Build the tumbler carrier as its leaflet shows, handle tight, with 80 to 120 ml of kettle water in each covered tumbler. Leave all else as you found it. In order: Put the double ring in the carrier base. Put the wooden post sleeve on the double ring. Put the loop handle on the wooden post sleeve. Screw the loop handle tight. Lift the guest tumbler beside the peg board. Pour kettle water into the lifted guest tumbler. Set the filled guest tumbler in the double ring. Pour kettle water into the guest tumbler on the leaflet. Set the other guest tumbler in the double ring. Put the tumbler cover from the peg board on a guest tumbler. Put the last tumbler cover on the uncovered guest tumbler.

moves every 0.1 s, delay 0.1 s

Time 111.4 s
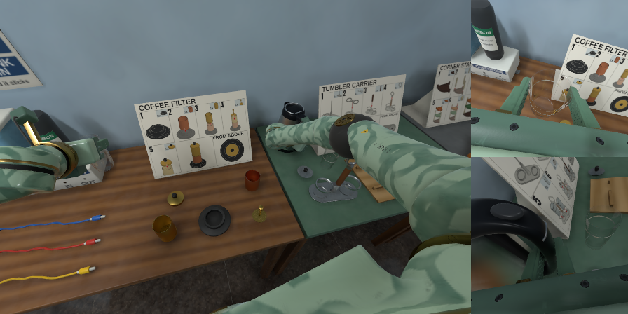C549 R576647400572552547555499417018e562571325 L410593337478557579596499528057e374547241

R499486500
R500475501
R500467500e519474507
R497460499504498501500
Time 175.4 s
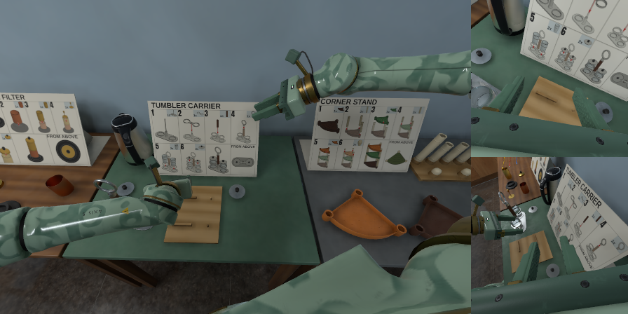C549 R514585363420557517520500598033e611533309 L455632338486567573598501518076e403570267

L554517510503525498500
L552524504504524498500
L549528500505522498500
L544530497506520499500
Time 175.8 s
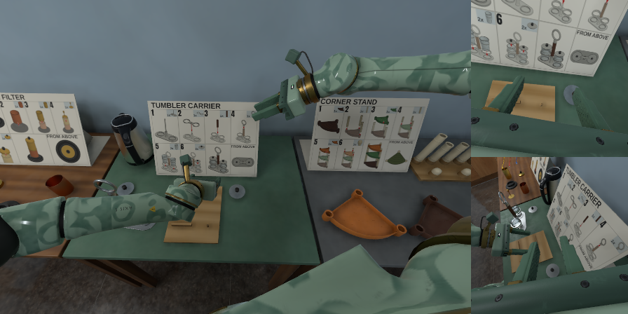C549 R514585363420557517520500598033e611532309 L478639344514565575598499483076e414572272

L538530494506517499500
L529524494505513499500
L519516495503509499500
L509508496
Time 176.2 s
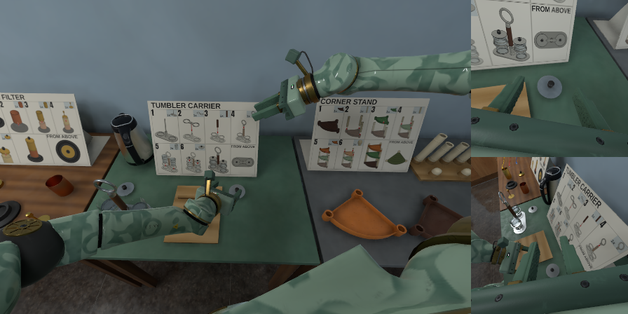C549 R514585363420557517520500598033e611532309 L494650343532559574592500461076e424580271

L502503498
hold
hold
L501506503500500500464
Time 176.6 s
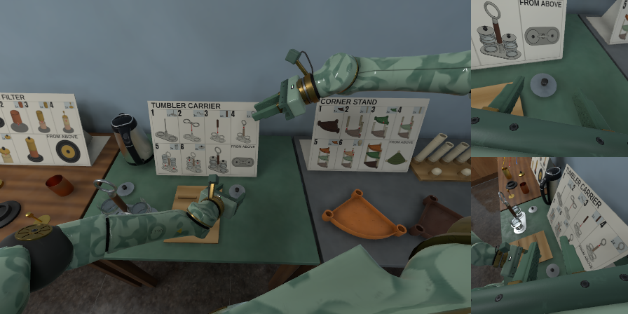C549 R514585363420557517520500598033e611533309 L497653342537557573589500455076e425582270

L502514508
L504522513
L505526516
L506524517501500501500
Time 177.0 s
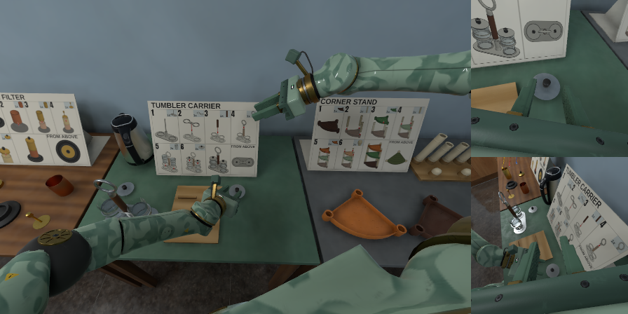C549 R514585363420557517520500598033e611533309 L498661346537557573589500455040e431585270

L507519516
L507513514
L505509510
L502506504499500500500
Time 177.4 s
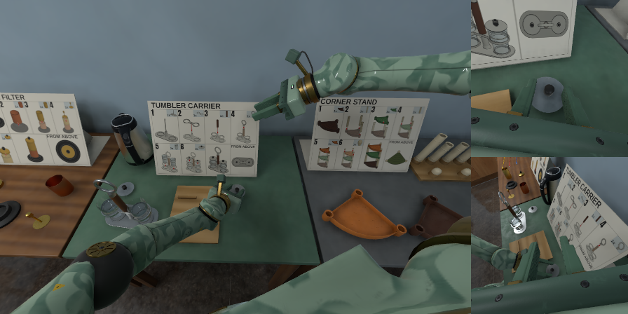C549 R514585363420557517520500598033e611532309 L501668353537557574589501455040e448591267

hold
hold
hold
L500499500500499500460
